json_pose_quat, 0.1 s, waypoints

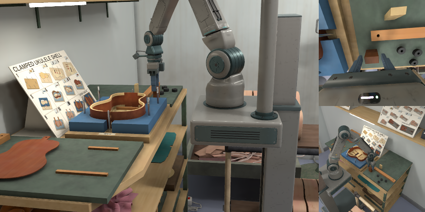R 383 -225 961, 0 0 -100, 1 -100 0, 56. Base. Camera 33 1357 1346, 20 -94 -28, -98 -20 -4
{"arm": {"position": [0.383, -0.225, 0.961], "rotation": [0.000, -1.000, -0.005, -0.002], "gripper": 0.056}, "base": [0.000, 0.000, 0.000]}

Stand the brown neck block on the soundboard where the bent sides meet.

{"arm": {"position": [0.383, -0.225, 0.955], "rotation": [-0.002, -1.000, -0.002, -0.001]}, "base": [0.000, 0.000, -0.001]}
